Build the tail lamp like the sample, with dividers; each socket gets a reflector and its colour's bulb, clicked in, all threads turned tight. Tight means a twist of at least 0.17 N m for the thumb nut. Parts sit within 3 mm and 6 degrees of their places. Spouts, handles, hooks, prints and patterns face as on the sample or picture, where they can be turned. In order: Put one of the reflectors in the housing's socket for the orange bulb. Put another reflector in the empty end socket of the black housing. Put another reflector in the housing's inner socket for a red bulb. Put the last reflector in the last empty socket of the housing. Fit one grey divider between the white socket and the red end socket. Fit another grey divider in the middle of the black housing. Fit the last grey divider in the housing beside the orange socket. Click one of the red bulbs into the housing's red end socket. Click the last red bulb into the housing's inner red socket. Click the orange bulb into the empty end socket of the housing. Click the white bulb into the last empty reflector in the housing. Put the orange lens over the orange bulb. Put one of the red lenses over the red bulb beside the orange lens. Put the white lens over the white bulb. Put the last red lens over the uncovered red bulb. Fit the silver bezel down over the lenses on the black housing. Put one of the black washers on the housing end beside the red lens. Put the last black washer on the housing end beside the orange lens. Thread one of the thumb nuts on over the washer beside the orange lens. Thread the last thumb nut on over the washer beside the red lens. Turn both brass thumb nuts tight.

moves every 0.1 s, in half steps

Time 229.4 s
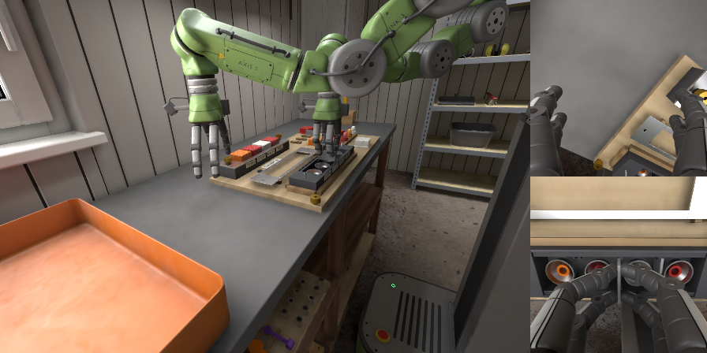C524 R540559419499600499553501585000t518494646i518508646m482508646r482493646e615503441 L466549384500600500503500600126t518574647i518426647m482426647r482574647e541505375

hold
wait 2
R501500498500502500500
R501502498
R503504500
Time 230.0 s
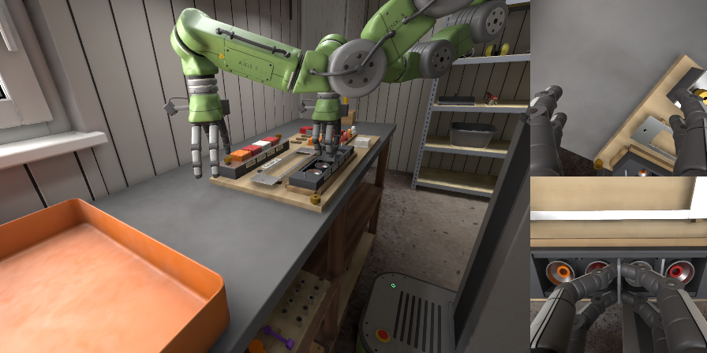C524 R540560418499600499554501584000t518494646i518508646m482508646r482493646e615503441 L466549384500600500503500600126t518574647i518426647m482426647r482574647e541505375

R504504501502500501500
hold
R504500501
R501500498
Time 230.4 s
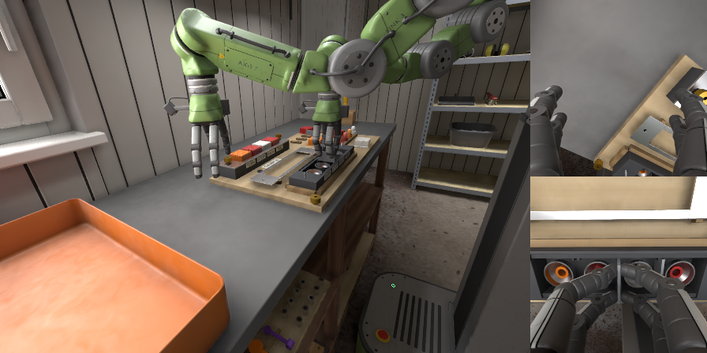C524 R540560419499600500554501584000t518494646i518508646m482508646r482493646e615504441 L466549384500600500503500600126t518574647i518426647m482426647r482574647e541505375

hold
R503502500
R504504501
R504506501
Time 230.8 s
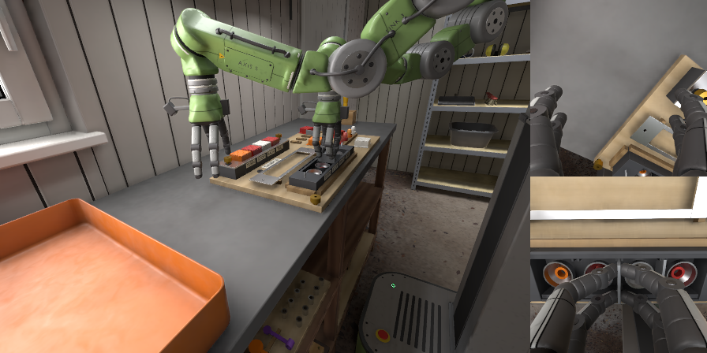C524 R540561418499600500554501584000t518494646i518508646m482508646r482493646e615504440 L466549384500600500503500600126t518574647i518426647m482426647r482574647e541505375

R503506503
R502506501
R503508500
R503508500
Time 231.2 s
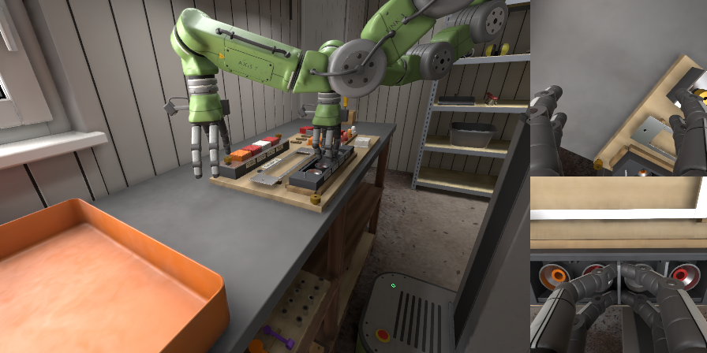C524 R540563418499600500554501584000t518494646i518508646m482508646r482493646e615504440 L466549384500600500503500600126t518574647i518426647m482426647r482574647e541505375

R503508500
R503508500
hold
R504504501
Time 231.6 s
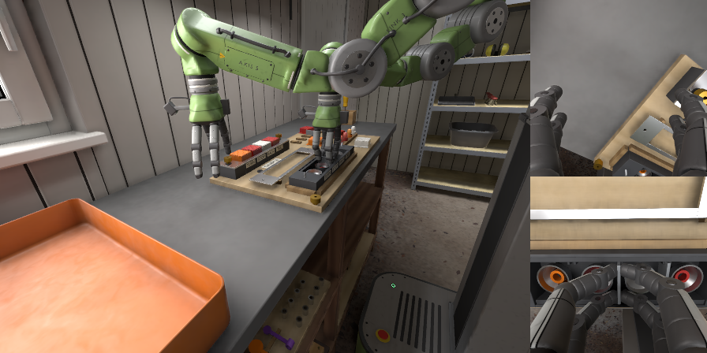C524 R540564418498600500554501584000t518494646i518508645m482508646r482493646e615505440 L466549384500600500503500600126t518574647i518426647m482426647r482574647e541505375

hold
hold
R503506500t500505498i500492497m500492497r500508497 L502498491500498500500
Rt500500501i500499500m500499500r500501500 L503498481500496500500
Rt500499500i500501500m500501500r500499500 L502498464500492500500
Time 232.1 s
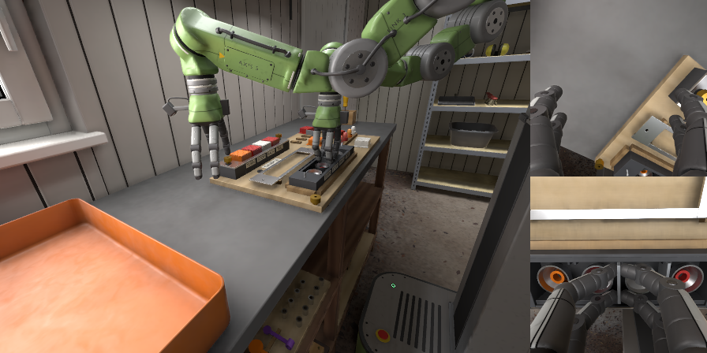C524 R540564418498600500554501584000t518493646i518508645m482508647r482492647e615505440 L466549382500600500501500600126t518574647i518426647m482426647r482574647e541505374

R504504501t500499499i500502500m500502499r500499499 L502498446500488500500
R504502501t500498499i500503500m500502499r500499499 L500498429500484500500
R504496501m500502500r500498500 L500498421500482500500
R504486501t500498500i500504501r500498500 L501498425499484502500
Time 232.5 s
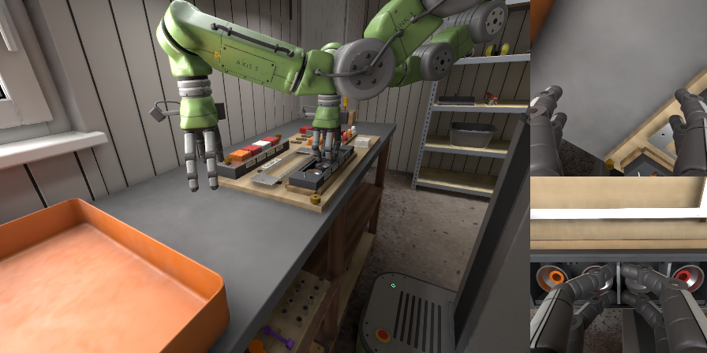C524 R540564418499600500554501584004t518490646i518510645m482510646r482490646e615505440 L466549368500600501490499599126t518574647i518426647m482426647r482574647e541505368

R503474505i500502501m500502500 L504496437499486502500
R505470528500502500500t500498500i500500501 L504496459500490500500
R505470552i500500501m500501500r500499500 L502496476500494500500
R507480580498504499500t500499501 L502498489
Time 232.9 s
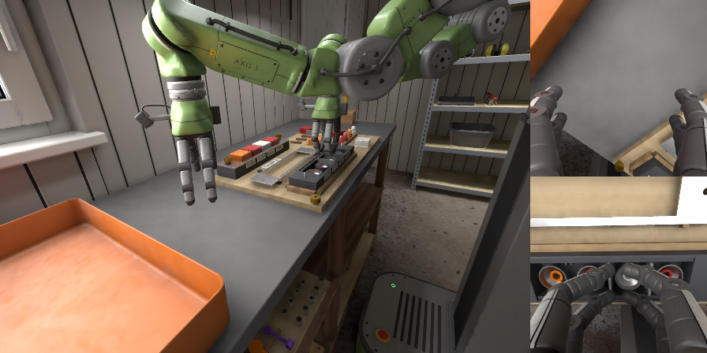C524 R541558424499600500555501584008t518488646i518512646m482512646r482489646e617504443 L466549358500600501482499598126t518574647i518426647m482426647r482574647e541505364

R509494600500506497500
R510500608501506498500r500499500
R508498607502506501500
R509498606502506501500
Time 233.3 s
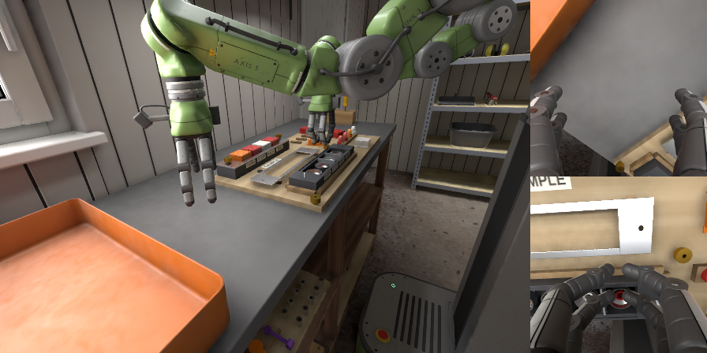C524 R542558447499600499558501581008t518488647i518512646m482512646r482488646e620504450 L466549357500600500482499598126t518574647i518426647m482426647r482574647e541505363

R511498607501506498500
R511500607501506498500
R508500607503506500500
R508498607503506500500
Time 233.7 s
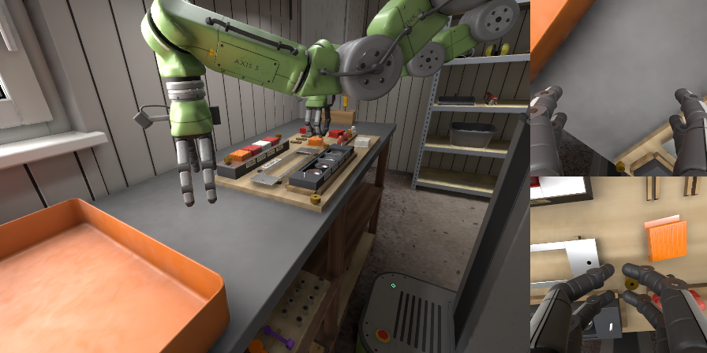C524 R543558467500600499562501579008t518488647i518512646m482512646r482487646e620503456 L466549357500600501482499598126t518574647i518426647m482426647r482574647e541505363

R508498607501506498500
R510500608501506498500
R511500607502506501500
R511498607502506501500
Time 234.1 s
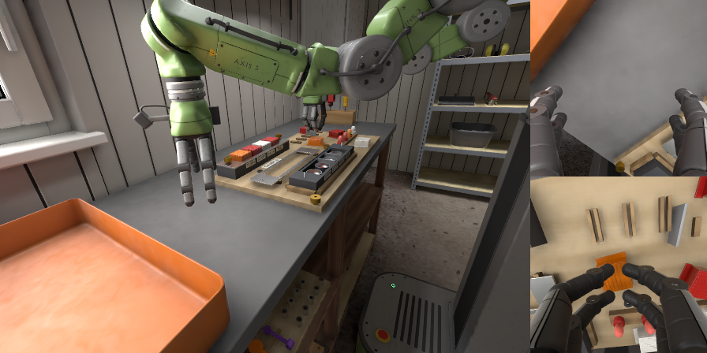C524 R545558494500600499566501575008t518488647i518512646m482512646r482487646e616501465 L466549357500600500482499598126t518574647i518426647m482426647r482574647e541505363

R509498606503506500500
R509500594503506500500
R507506577
R505514549502502501500
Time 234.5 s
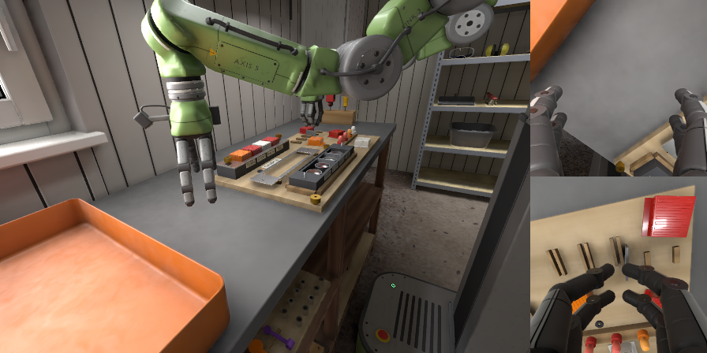C524 R546559514501600500568500573008t518488647i518512646m482512646r482487646e612498474 L466549357500600500482500598126t518574647i518426647m482426647r482574647e541505363

R504520520
R503512503
hold
R503498500
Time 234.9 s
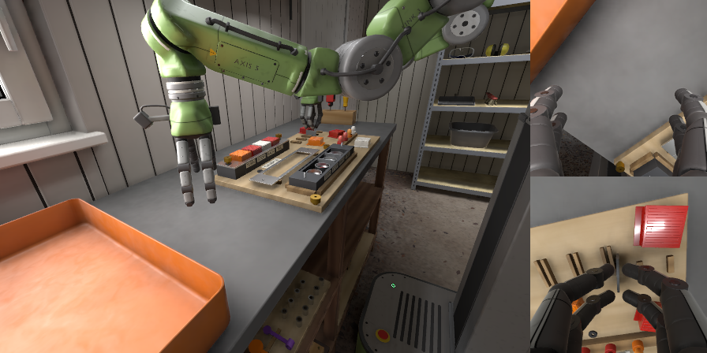C524 R546561517500600500569500573008t518488647i518512646m482512646r482487646e612499475 L466549357500600500482500598126t518574647i518426647m482426647r482574647e541505363

hold
hold
hold
R503506500
R501512498
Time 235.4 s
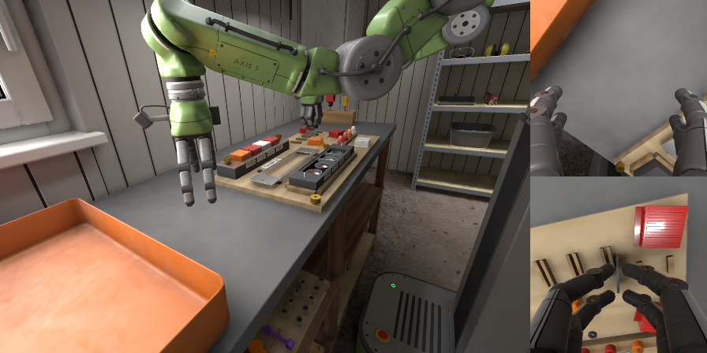C524 R546562517500600500569500573008t518488647i518512646m482512646r482487646e612499475 L466549357500600500482500598126t518574647i518426647m482426647r482574647e541505363

R500516500
R502518501
R503518500
R503514500
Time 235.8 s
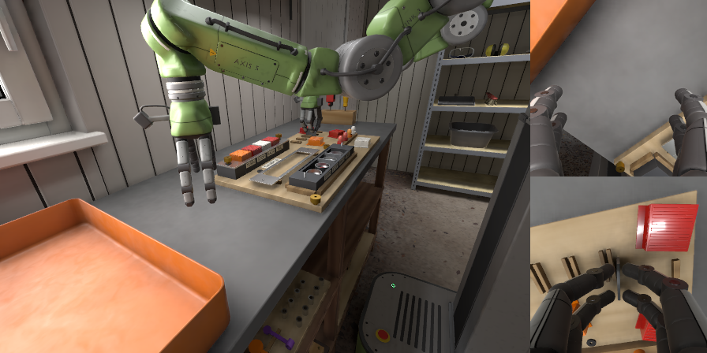C524 R546566517500600500569500573008t518488647i518512646m482512646r482487646e611500475 L466549357500600500482500598126t518574647i518426647m482426647r482574647e541505363

hold
R504500501
hold
hold
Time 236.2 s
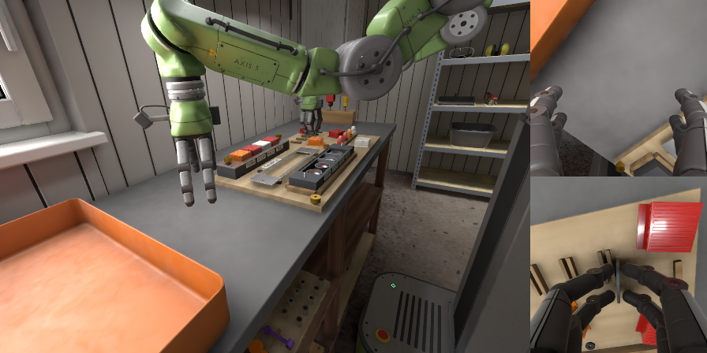C524 R546567517500600500569500573008t518488647i518512646m482512646r482487646e612500475 L466549357500600500482500598126t518574647i518426647m482426647r482574647e541505363

Rt500503499i500498500m500498500r500502500
Rt500506499i500496500m500496500r500504500
Rt500505500i500495500r500504500
Rt500504500i500495500m500496500r500505500
Rt500499500i500501500m500496500r500505500
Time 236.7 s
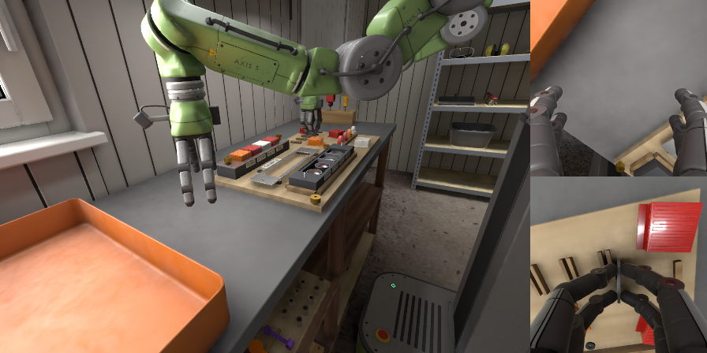C524 R546567517500600500569500573001t518492647i518509647m482509646r482491647e612500475 L466549357500600500482500598126t518574647i518426647m482426647r482574647e541505363

R503500500t500502499i500498499m500499499r500501499
Rt500506497i500491496m500493496r500507496
Rt500511495i500484493m500487493r500512493
Rt500512494i500482491m500484492r500516492
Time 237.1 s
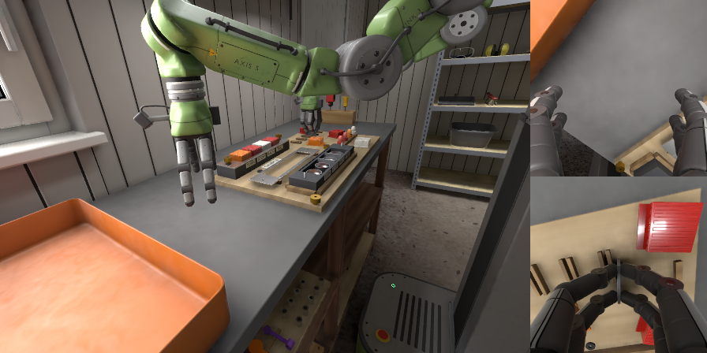C524 R546567517500600500569500573000t518493646i518508646m482508645r482492646e611500475 L466549357500600500482500598126t518574647i518426647m482426647r482574647e541505363

Ri500483492m500485493r500515493
Rt500511495
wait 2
R503486500
R501470498
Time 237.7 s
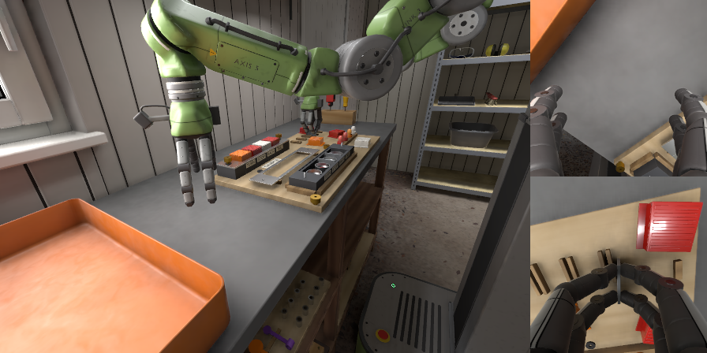C524 R546566517500600500569500573000t518493646i518508646m482507645r482493645e612500475 L466549357500600500482500598126t518574647i518426647m482426647r482574647e541505363

R500450487
R500440469
R497454436498498499500
R490478407498496499500
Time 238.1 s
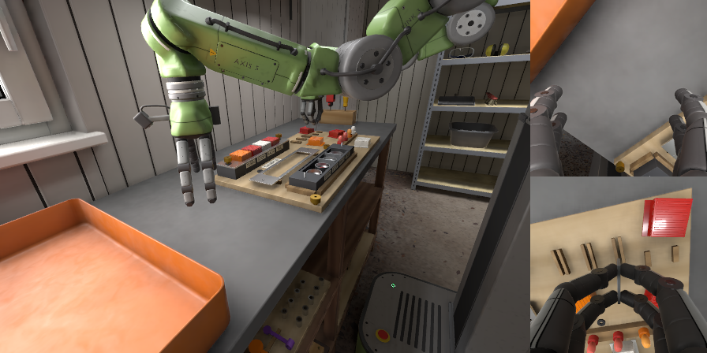C524 R545556509500600500568500573000t518493646i518508646m482507645r482493645e613498471 L466549357500600500482500598126t518574647i518426647m482426647r482574647e541505363

R488492392500494500500
R487498389500494500500
R489500390498494499500
R488500392498494499500
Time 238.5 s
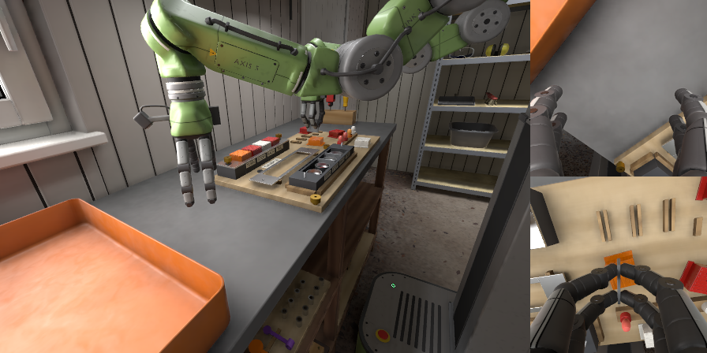C524 R542555485500600501565499576000t518493646i518508646m482507645r482493645e615500462 L466549357500600500482500598126t518574647i518426647m482426647r482574647e541505363

R489500390498494499500
R489498390
R489500390499496502500
R489500390499494502500
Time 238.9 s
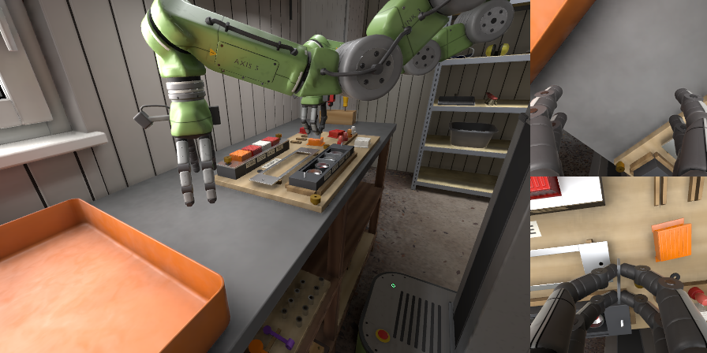C524 R539555461501600501562499578000t518493646i518508646m482507645r482493645e615501454 L466549357500600500482500598126t518574647i518426647m482426647r482574647e541505363

R489498390498494499500
R489498390498494499500
R489498390499494502500
R489498390499494502500
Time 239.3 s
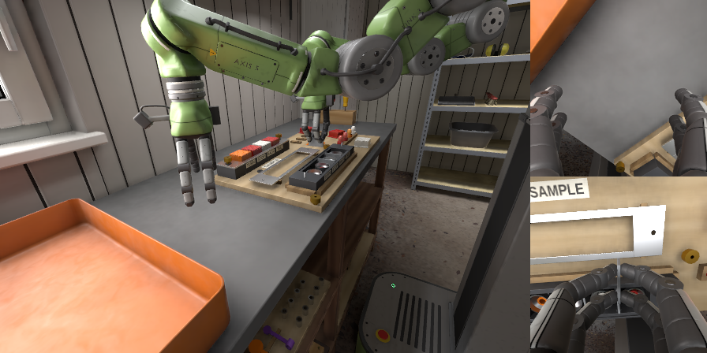C524 R536555437501600502559498581000t518493646i518508646m482507645r482493645e612501446 L466549357500600500482500598126t518574647i518426647m482426647r482574647e541505363

R489498390497494500500
R488498392499494502500
R490500402500496500500
R492504417499496502500
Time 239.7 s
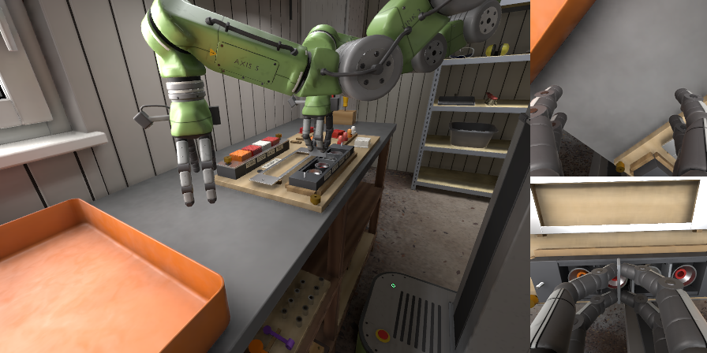C524 R533555413501600502555498583000t518493646i518508646m482507645r482493645e606499436 L466549357500600500482500598126t518574647i518426647m482426647r482574647e541505363

R495512448
R501520480
R503512497
hold
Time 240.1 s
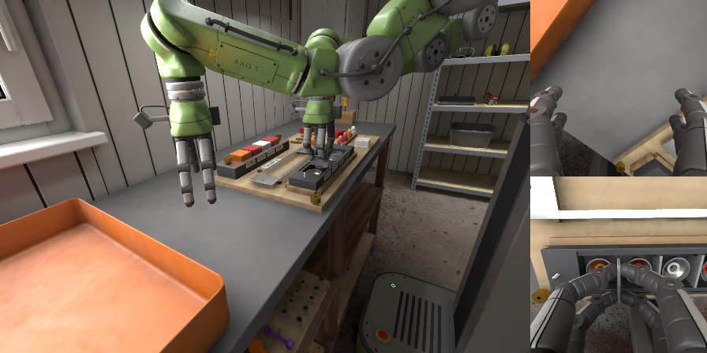C524 R532558406501600502554498584000t518493646i518508646m482507645r482493645e604499433 L466549357500600500482499598126t518574647i518426647m482426647r482574647e541505363

hold
R503500503
hold
hold
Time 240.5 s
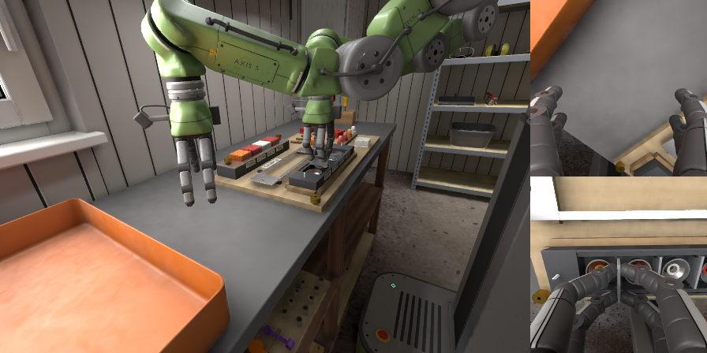C524 R532558406500600501554499584000t518493646i518508646m482507645r482493645e604499433 L466549357500600500482500598126t518574647i518426647m482426647r482574647e541505363

R503502500
R504506501
R504508501i500483492m500486494r500514494
R504506501
